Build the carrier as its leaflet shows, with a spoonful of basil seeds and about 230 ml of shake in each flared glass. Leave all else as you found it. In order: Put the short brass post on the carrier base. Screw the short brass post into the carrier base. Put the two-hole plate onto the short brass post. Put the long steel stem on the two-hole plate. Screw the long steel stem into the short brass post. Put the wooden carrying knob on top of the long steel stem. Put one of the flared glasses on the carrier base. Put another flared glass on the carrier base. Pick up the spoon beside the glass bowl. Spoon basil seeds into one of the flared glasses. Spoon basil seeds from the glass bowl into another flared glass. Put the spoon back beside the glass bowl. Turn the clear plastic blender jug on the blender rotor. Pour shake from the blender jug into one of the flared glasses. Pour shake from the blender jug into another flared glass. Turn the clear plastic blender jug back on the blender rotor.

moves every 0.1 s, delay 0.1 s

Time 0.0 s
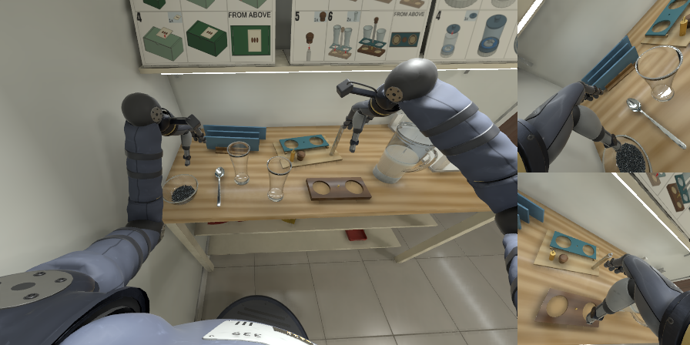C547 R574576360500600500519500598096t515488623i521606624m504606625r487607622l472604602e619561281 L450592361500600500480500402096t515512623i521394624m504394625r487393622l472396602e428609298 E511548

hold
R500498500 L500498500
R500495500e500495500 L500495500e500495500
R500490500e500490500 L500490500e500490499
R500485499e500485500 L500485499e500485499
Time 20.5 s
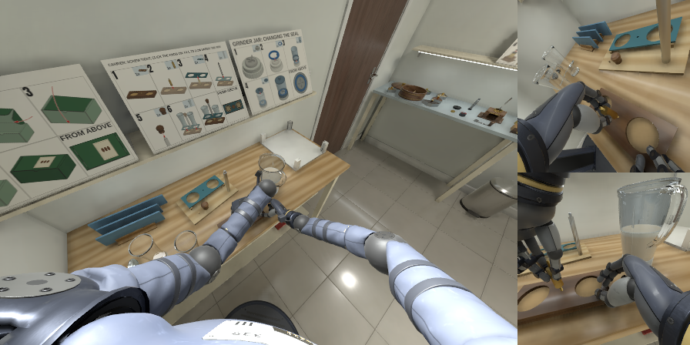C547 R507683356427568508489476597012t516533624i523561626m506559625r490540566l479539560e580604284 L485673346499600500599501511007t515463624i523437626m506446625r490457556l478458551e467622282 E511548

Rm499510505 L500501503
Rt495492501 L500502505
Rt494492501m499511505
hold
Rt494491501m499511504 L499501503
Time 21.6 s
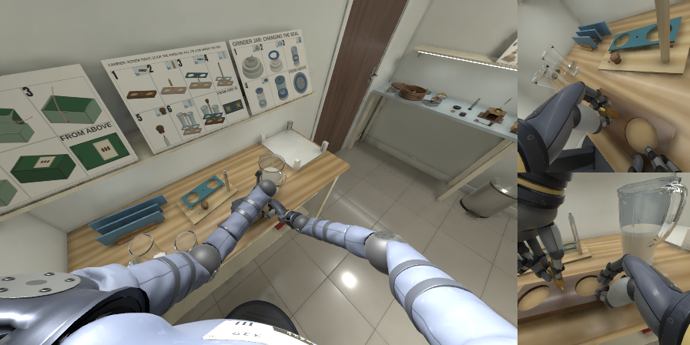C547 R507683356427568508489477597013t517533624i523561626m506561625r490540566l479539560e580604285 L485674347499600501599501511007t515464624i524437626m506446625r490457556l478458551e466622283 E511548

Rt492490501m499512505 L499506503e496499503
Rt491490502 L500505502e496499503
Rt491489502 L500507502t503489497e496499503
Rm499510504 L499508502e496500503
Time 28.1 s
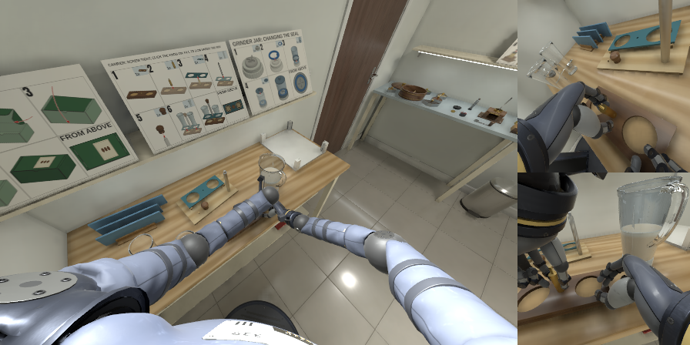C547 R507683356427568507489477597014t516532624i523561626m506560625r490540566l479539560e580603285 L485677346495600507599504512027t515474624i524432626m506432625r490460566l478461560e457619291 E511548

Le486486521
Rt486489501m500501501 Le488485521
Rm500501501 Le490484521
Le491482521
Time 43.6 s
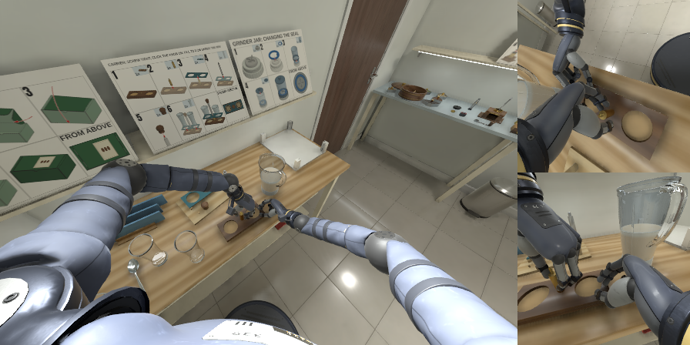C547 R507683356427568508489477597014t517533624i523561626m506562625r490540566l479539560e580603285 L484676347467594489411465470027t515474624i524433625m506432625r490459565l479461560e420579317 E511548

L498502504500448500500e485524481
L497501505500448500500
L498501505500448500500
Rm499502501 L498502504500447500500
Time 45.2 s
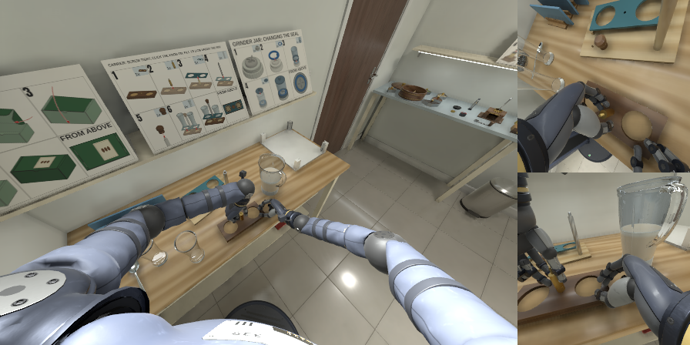C547 R507683356427568507489477597014t517533624i523561626m506562625r490540566l479539560e580603285 L484677347534594508591465521027t515474624i524433625m506432625r490459566l479461560e429607303 E511548

L500501502500493500500
Rt487489501m499500501
hold
Lt500493500i500506500m500506500
Rt487489500 Lt500498500i500502500m500501500
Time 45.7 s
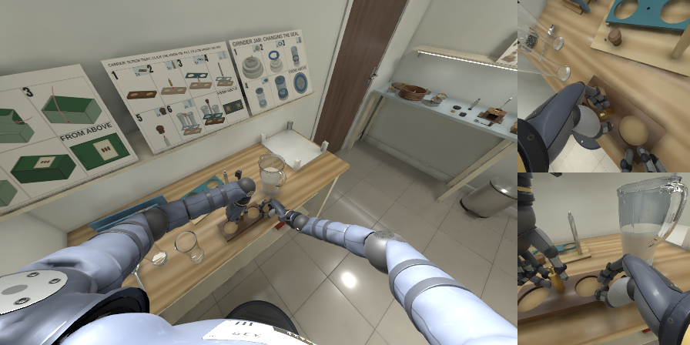C547 R507683356427568507489477597014t516533625i523561626m506562626r490540566l479539560e580603285 L484676347533594510590465527025t515473624i524434625m506433625r490459566l479461560e430607302 E511548

L500502502t500493498i499503499m500503499r500500499l500500499
Rm500500501 Lt500496500i500505500m500505500r500500501l501500500
Lt500497500i500504500m500504500
Lt500504501m500504501r500500501
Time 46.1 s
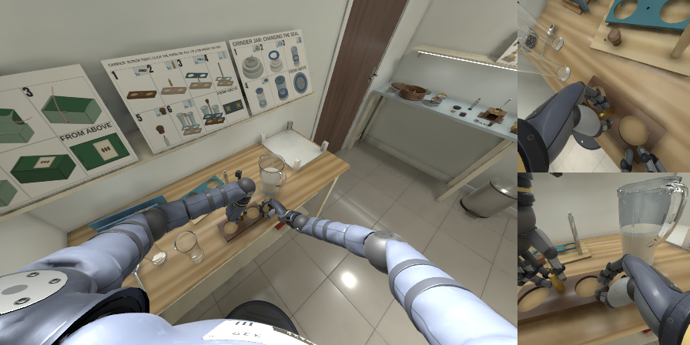C547 R507683356427568507489477597014t516532624i523561626m506561625r490540566l479539560e580603285 L484677347533594510590465527016t515468624i524438625m506437625r490460566l479461559e430607302 E511548

Lt500498499i499501499m500501499
Lt501491497i499504498m500504498r500500497l500499498
Lt501484495i499507497m500506496l500500497
Lt501485496m500507497r500500497
L500501503499508500500t501486496i499507498m500508497r500500497l501500497e498496504
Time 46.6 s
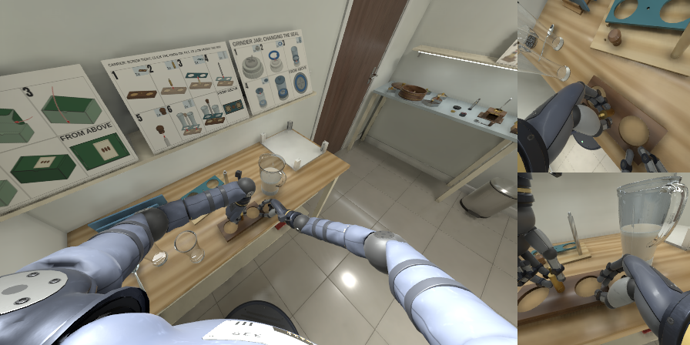C547 R507683356427568508489477597014t517532624i523561626m506561625r490540566l479539560e580603285 L484677347533594510590465527013t515467623i524439624m506438625r490460564l479461557e430607302 E511548

L500501504500527500500r500500497
Rt487490501m499501501 L500501505500544500500r500500497l501499498
L500501506500551500500r500500497l500500498e484485507
L501501506500551500500e484484508
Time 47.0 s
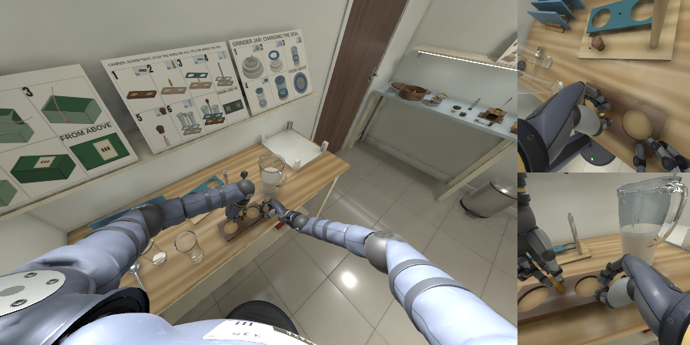C547 R507683356427568508489477597014t516532624i523561626m506561625r490540566l479539560e580603285 L484677347534594494593466484013t515467624i524439625m507438625r490460561l480460555e425602305 E511548

Rt487490501 L502501505500551500500r500499497l500500498e484485506
Rm500501501 L502501505500551499500e485486505
L503501504500551499500e486486504
L503501504500551500500r499499498l500499499e488486504
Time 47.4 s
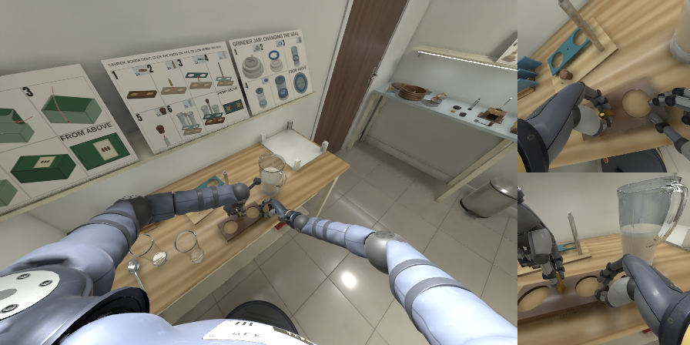C547 R507683356427568507489477597014t517533625i523561626m506562625r490540566l479539560e580603285 L484677347520594472556466424013t515467624i524440625m507438625r491459558l479460553e419596307 E511548

Rt487489500 L504501503500552500500e490486505
L504501502500552499500e491486506
Rm500500501 L504501502499551499500e493486506
Rm500500501 L504501501499551500500r500498499l500499499e497486507
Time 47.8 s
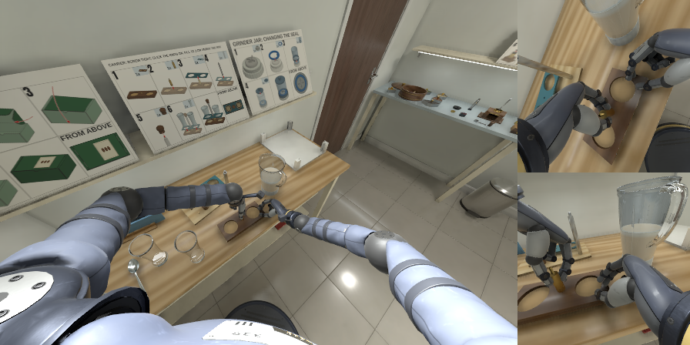C547 R507683356427568507489477597014t517533624i523561626m506562625r490540566l479539560e580603285 L484677347492594467478466409013t515467624i524440625m506438625r490458556l479459552e416590310 E511548

L503501500500551500500e500487508
L503501500500551499500
L503501500500551500500
L502501499500552500500
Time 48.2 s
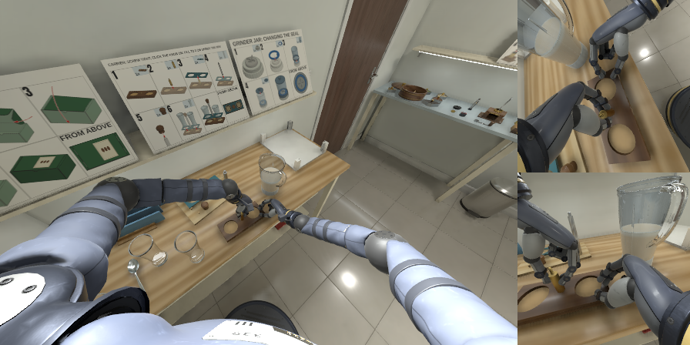C547 R507683356427568507489477597014t517532624i523561626m507561625r490540566l479539560e580603285 L484677347473594479427466441013t515467624i524440625m506438625r490457556l478458551e416585313 E511548

Rm499501501 L501501499499552500500
L501501499499551500500
L500501499500551500500
L500501499500544500500t501491497i499503499m500505498e511499505
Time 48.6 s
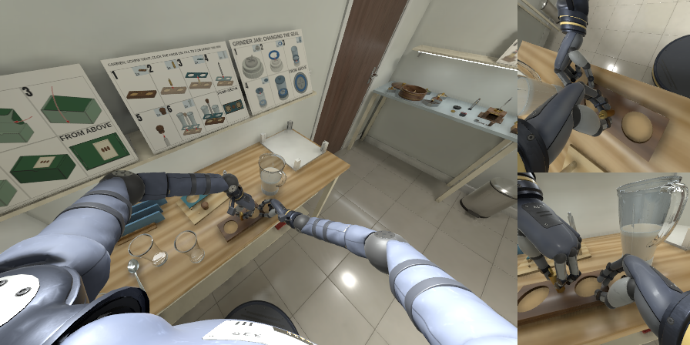C547 R507683356427568507489477597014t517532624i523561626m506561625r490540566l479539560e580603285 L484677347466594503406466509013t515467624i524440625m507439625r490457556l478458551e421584315 E511548

L500501501499525500500t500499500i500501500m500501500
Rt487491501 Lt500501500i500499500m500499500
Lt499502500i500497500m500496500
Lt499503500i500496500m500495500
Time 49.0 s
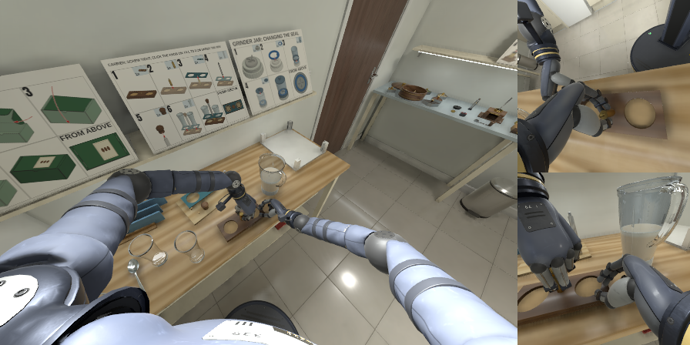C547 R507683356427568507489477597014t516533624i523561626m506562625r490540566l479539560e580603285 L484677347469594513414466537015t515469624i524439625m507438625r490457556l478458551e423584316 E511548

Lt500503500i500496500m500495500
hold
L499502502i500498500m500498500r500502502l500501502
Lt500501500i500498500r500501504l500501503
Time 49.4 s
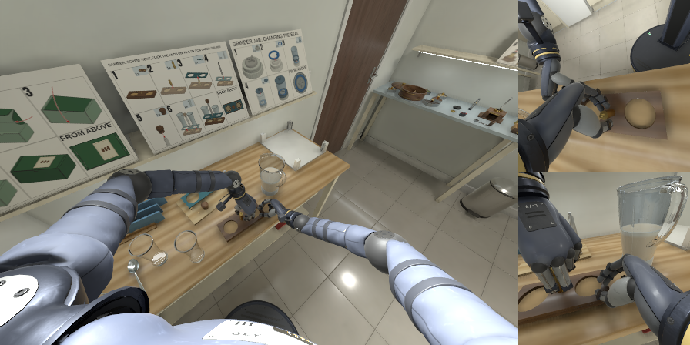C547 R507683356427568507489477597014t517533624i523561626m506562625r490540566l479539560e580603285 L484676347469594513414466537023t515472624i524435625m507433625r490457556l478458551e423584316 E511548

Rt487489501m500500501 Lt500501500r500502507l501502506
Rt487489500m500499500 L500502503500492500500i500498500l500500504
L500501504500471500500t500501500r500500504l500500502
L500501505500454500500r500500502l500500502
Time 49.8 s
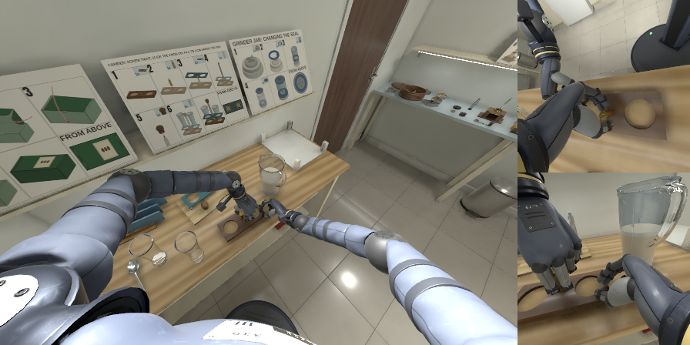C547 R507683356427568507489477597014t517533624i523561626m507562625r490540566l479539560e580603285 L484677347467594510410466528025t515473624i524433625m507432625r490459562l478460556e421584316 E511548

L499501504499449500500r500500502
L499501504499449500500e488508490
L499501505500448500500r500500502l501500501e489510489
L499502504500448500500r500501501l501500501
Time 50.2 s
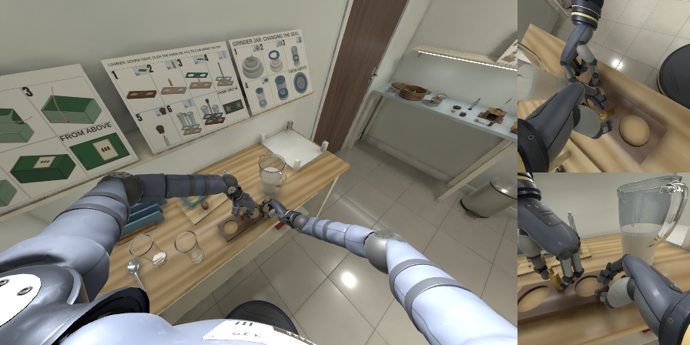C547 R507683356427568507489477597014t517532624i523561626m507562625r490540566l479539560e580603285 L484677347470594482420465451026t515474624i524432625m507432625r490459565l478460558e416586312 E511548

Rm499499501 L499501504500448500500r500501501
L498502504500447500500r500501501l500501501
L497502503500446500500
L498502502500446500500e505513493
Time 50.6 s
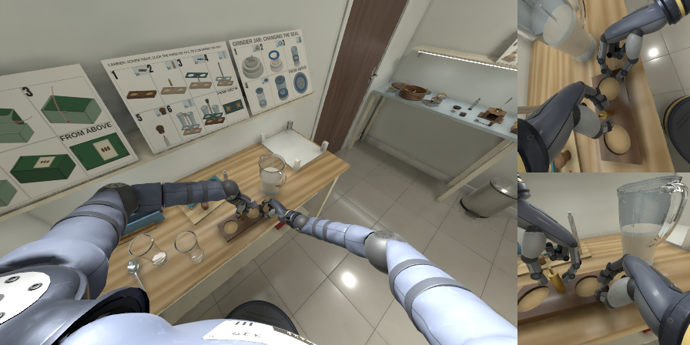C547 R507683356427568507489477597014t516532624i523561626m506561625r490540566l479539560e580603285 L484677347492594467478466409026t515474624i524432625m507432625r490460566l479461559e415592308 E511548

L498501502500446500500
Rt487491501 L498501502500446500500
L498502501499446500500e513515496
L498502501499446500500
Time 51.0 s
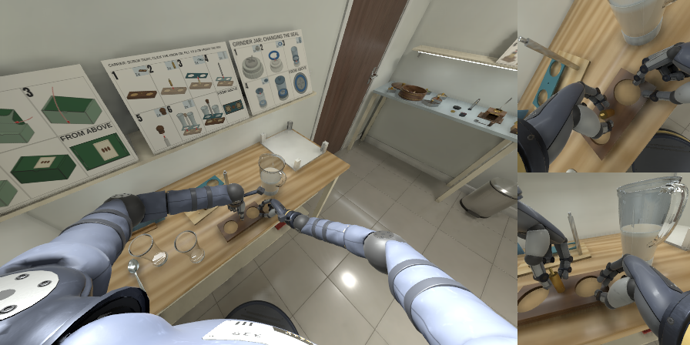C547 R507683356427568508489477597014t516532624i523561626m506561625r490540566l479539560e580603285 L484677347516594470542466416026t515474624i524432625m507432625r490460566l478461559e419598305 E511548

L498502500499446500500
L498502499499446500500e517514495
L499502499499447500500
L500502500500447500500
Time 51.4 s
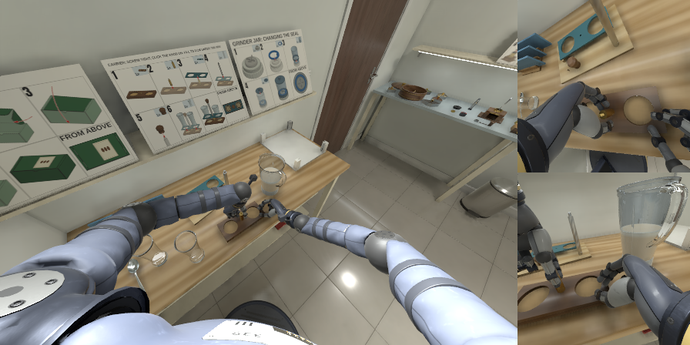C547 R507683356427568507489477597014t516533624i523561626m506561626r490540566l479539560e580603285 L484676347533594490590465473026t515474624i524432625m507432625r490460566l478461559e426605303 E511548

L500502499499446500500e518513494
L500502499499451500500
L501501501500471500500
hold
